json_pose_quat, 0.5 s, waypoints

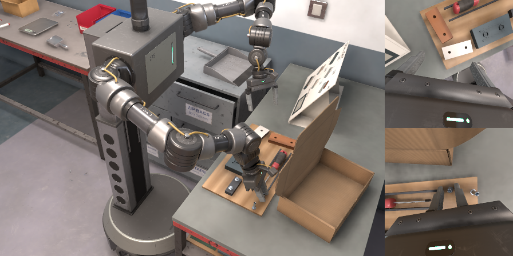R 644 -158 34, 42 2 -91, 4 -100 0, 26. L 495 210 146, 33 -28 -90, -65 -76 0, 110. Base. Camera 813 -1037 1114, -35 66 -66, 88 47 0
{"right": {"position": [0.644, -0.158, 0.034], "rotation": [0.005, -0.976, -0.021, -0.217], "gripper": 0.026}, "left": {"position": [0.495, 0.210, 0.146], "rotation": [0.075, 0.914, -0.341, 0.206], "gripper": 0.110}, "base": [0.000, 0.000, 0.000]}

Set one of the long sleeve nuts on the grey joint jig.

{"right": {"gripper": 0.000}}
